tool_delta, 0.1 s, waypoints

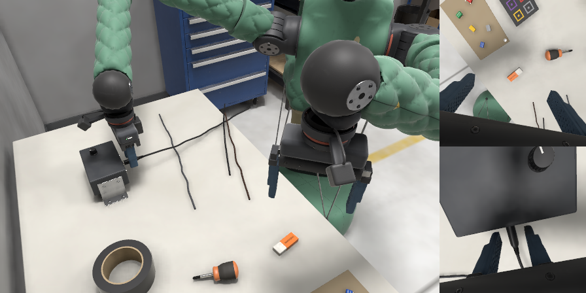R -250 585 651, 0 100 0, -48 0 88, 35. L 137 398 346, 0 100 0, -96 0 28, 110. Camera 640, -1 65 76, 100 2 0

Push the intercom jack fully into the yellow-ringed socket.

R500500490501500500500 L500501500500500500500
